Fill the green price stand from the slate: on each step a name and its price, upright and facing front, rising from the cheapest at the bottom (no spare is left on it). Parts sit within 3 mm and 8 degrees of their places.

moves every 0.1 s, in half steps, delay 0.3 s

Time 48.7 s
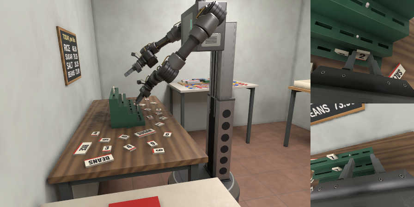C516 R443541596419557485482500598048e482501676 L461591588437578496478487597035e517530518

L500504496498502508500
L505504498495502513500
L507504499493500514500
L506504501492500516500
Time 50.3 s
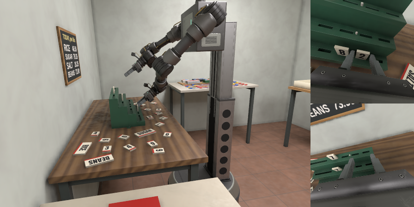C516 R443541596419557485482500598048e482501676 L463595589420558485482500598045e511523530

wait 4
R497498505 L509496500
R492496511501500503500 L519490503
R479490527502498505500 L535478502502498501500
R466482543503496511500 L545470496506496501500
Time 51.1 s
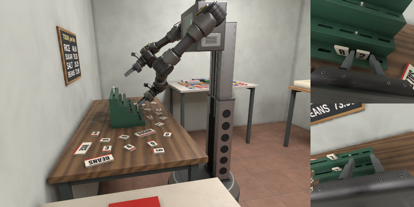C516 R443541596419557485482500598048e482502677 L463595589420558485482500598045e511523530

R461482554504496513500 L545468465521484499500
R457478556503496515500e545518560 L539470430538470497503
R464484547502496513500e546522551 L525480396552458496500
R473488531502498510500e532512537 L516488375558452497500
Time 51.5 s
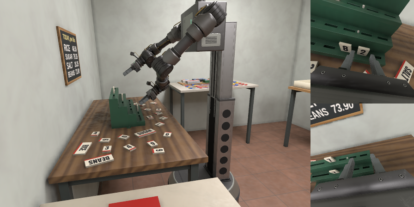C516 R438539602417554484480498598048e488505685 L470590588420558486480496598045e509522526

R483492516502498505500 L511496366560450498500
R491496509 L511500366559448499500
L512502369556446500500
L512502369555446502500
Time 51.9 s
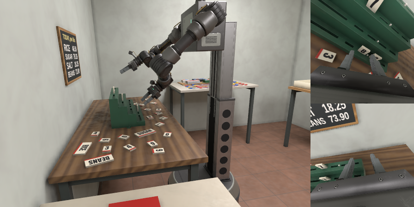C516 R431536611413547484479495598048e495508693 L475587567426566486453464580048e508518501

L515504368553446503500
L518504367553446503500e567486384
L519504372551448502500e601502379
L520504375547450504500e625504382
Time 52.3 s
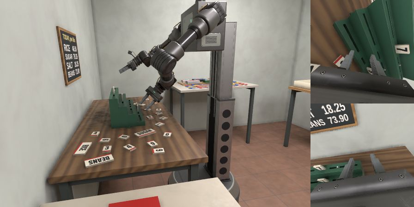C516 R431535612413547483478494597048e496508694 L478587540431571487430439537048e513512477

L521502373548448507500e630490390
L522502376548448507500e618472404
L523502374548448507500e604454414
L526502373548446507500e593446427
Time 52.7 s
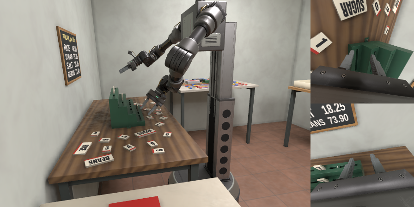C516 R431535612413547483478494597048e496508694 L482588513434575488427433486048e537512453

L530502374550446508500e583442440
L534504375549446510500e576442449
L536506375551446511500e567444458
L536508375551444511500
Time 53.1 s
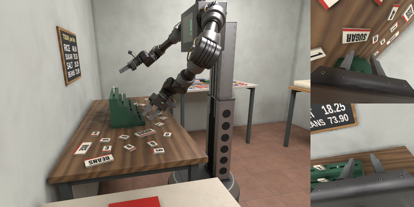C516 R431535612413547483478494597048e496508694 L487588488435575490445443439048e556501437

L535512376548446512500
L536520383548450512500
L536528397542456511500
L528534416534464509500
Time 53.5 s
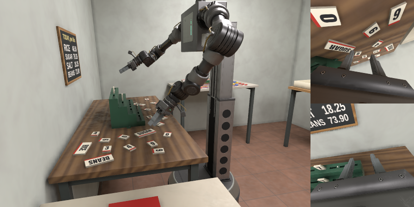C516 R431535612413547483478494597048e496508694 L494589462433574491478469408048e569491430

L521538439523474508500
L512536459515484506500
L507528479
L503520490
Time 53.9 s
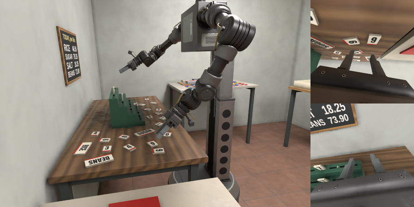C516 R431535612413547483478494597048e496508694 L500596442431572491508495400048e574491430

L501510498
L502502501500498500500
L502500501
hold
